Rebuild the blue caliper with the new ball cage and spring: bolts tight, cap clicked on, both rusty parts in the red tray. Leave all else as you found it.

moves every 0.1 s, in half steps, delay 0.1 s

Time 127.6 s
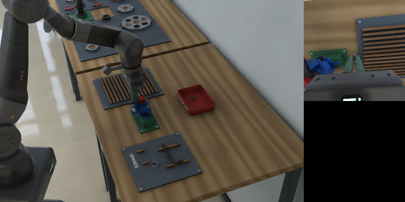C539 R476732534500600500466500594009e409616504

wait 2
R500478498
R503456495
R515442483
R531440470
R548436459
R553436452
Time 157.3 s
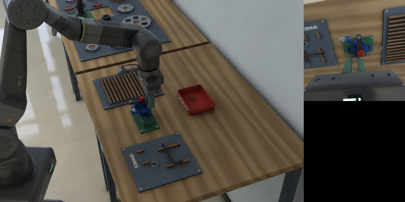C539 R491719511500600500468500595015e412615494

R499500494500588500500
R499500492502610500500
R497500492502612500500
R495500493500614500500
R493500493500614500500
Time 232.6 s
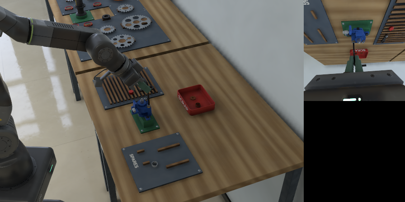C539 R490701510553582521463500593005e381605480

hold
R500502498
R498502500500496500500
R498502500500492500500
hold
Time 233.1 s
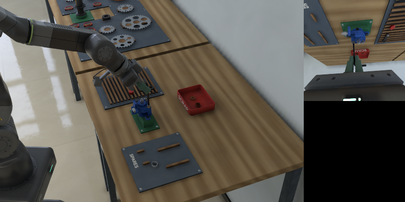C539 R490702510554582519466500594005e382605481

hold
hold
R500502498500516502500
R500502498500530502500
R498502498500536502500
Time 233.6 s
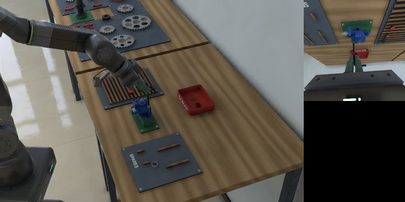C539 R490702510554582518468500595005e382605481

R498502498500536500500
R498502500500538500500
R498500500500538500500
R500500500500538502500
R500500498502538502500
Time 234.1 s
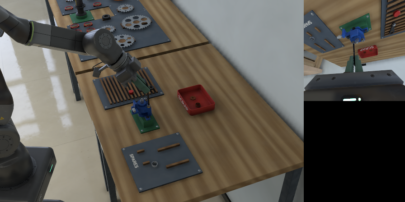C539 R490702510557582497504501600004e384606484

R500500498502536500500
R498500498500536498500
R500500498500538498500
R500500498500538498500
R498502498499538496500
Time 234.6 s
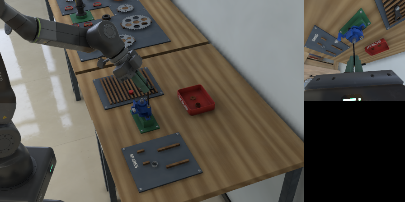C539 R490702510554581478537500593004e389607489

R498502500497536496500
R498502500498536498500
R498502498500538498500
R498500498500538498500
R498502500498538498500
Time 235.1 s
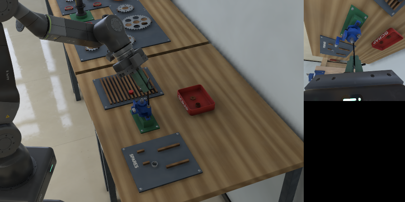C539 R490702510547579462563500577004e394609494

R496502501498538498500
R498500500500540500500
R498500498502540502500
R498500500500540502500
R496500501500538500500
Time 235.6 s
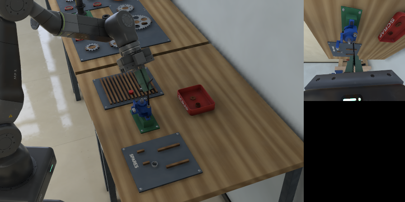C539 R490702510533578447585500552004e401612501

R496500501502540500500
R498500500502540502500
R498500500502540502500
R498500500502540502500
R498500500502540502500
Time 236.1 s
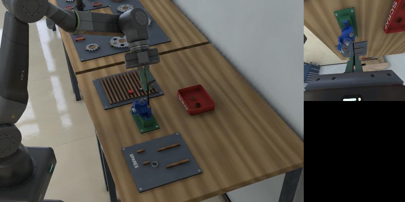C539 R490702510514578439598500522004e410617506

R498500500502532502500
R498500502502522502500
R496500503502518502500
R496500503504516501500
R496500503504516501500
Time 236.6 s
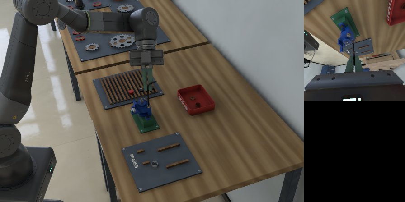C539 R490702510500577436600499499004e415620509

R496500503504518501500
R496500503504518501500
R496500503506518501500
R496500503506518501500
R497500505504518501500
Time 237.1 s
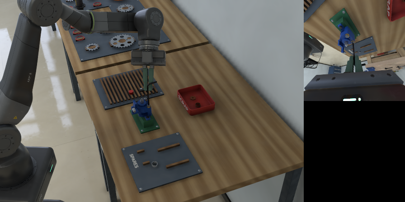C539 R490702510494577436599499489004e418622510

R499500504504518501500
R498500502506518501500
hold
hold
hold
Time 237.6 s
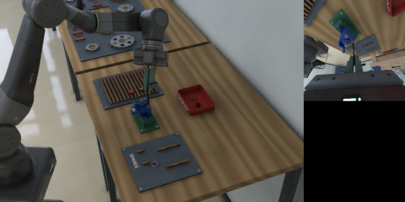C539 R490702510487577437598499479004e420623510

R498500502500498500500
R499500504494490499500
R498496502496488499500
R498494500500490500500
R498490498502492500500
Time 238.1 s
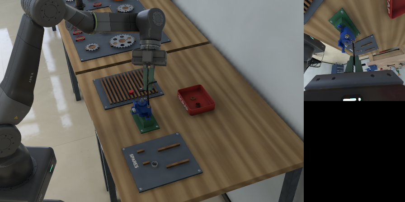C539 R490702510492575434599498486005e419623511

R500486500500494500500
R498482500500496498500
R498482498
hold
R497496496
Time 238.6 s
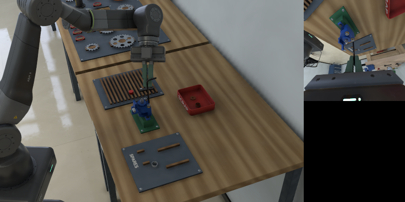C539 R490699511495575434599497489004e417622510

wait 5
R497498496
hold
hold
R498498498
hold
R496498501500490500500
R494498503500474500500
R493496505500456500500
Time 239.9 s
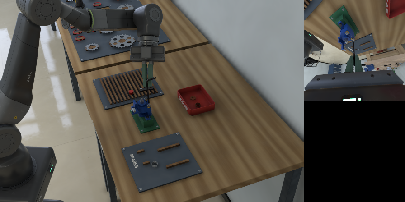C539 R489699510496575434600498492004e416621510

R493496509500438500500
R494498511500426500500
R492498512502422500500
R492496512502422500500
R492498514500422500500
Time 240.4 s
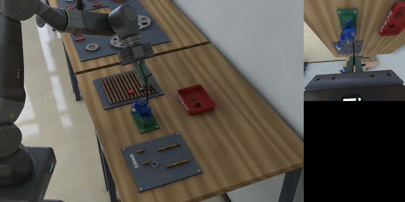C539 R488698513533575442588498547004e401613503

R492498514500422500500
R494498511502422500500
R493498509502424500500
R494498511500430500500
R496498511500444500500
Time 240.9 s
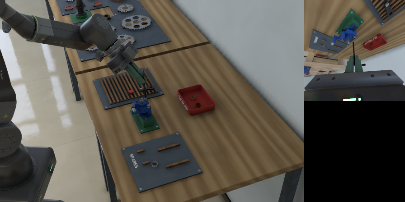C539 R486698517563575478535498594004e385606488

R497498507502462500500
R496500503502476500500
R498500502500486500500
hold
hold
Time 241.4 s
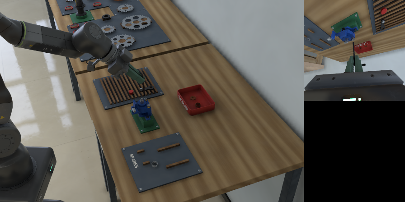C539 R486698519567574501502498600004e379605482

hold
hold
hold
hold
R500500500
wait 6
R500506498498498502500
R502512500495498505500
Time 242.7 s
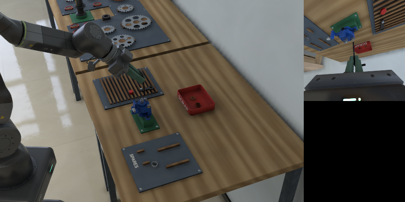C539 R486698519567575501502498600004e380605482

R502512498497498505500
R500510498
R500506498500502500500
R502504500500504500500
R502504500500506500500
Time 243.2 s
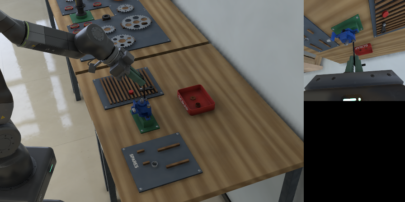C539 R486701519565576500501500600004e382605483

R502502500500508500500
R500502500500510500500
R500504498500510500500
R500504498
hold
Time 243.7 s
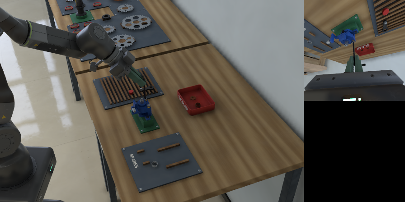C539 R486702519564576495508500600004e383606485

R500502498500496500500
R500502498500494500500
R500502498500494500500
hold
hold
